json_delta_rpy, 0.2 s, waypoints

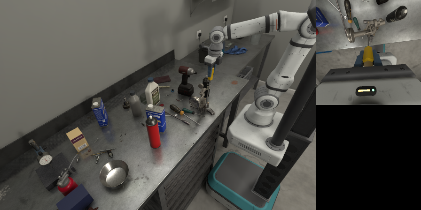R 352 112 314, 4 0 -100, -4 -100 0, 25. Base. Camera -59 950 853, 56 -53 -64, -74 -67 -10

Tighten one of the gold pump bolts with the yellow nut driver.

{"arm": {"position": {"x": 2.0, "y": 0.8, "z": -2.2}, "rotation": {"roll": 0.1, "pitch": -0.6, "yaw": 0.6}, "grip": 0.14}, "base": {"forward": 0.4, "left": 0.0, "turn_left": 0.0}}
